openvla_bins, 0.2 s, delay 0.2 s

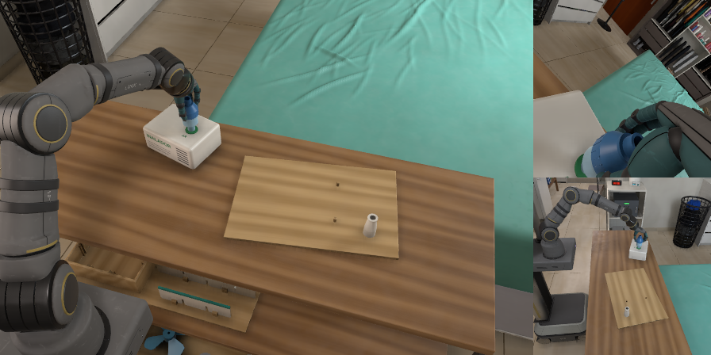R -187 -162 1171, -1 69 72, 27 -70 67, 40, tips 13 13 104, 20 66 105, 5 65 105. Base. Camera 882, -1 -68 -73

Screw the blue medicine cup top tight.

127 128 128 128 184 187 80 128 128 128 128 128 128 128 128 128 128 128 128
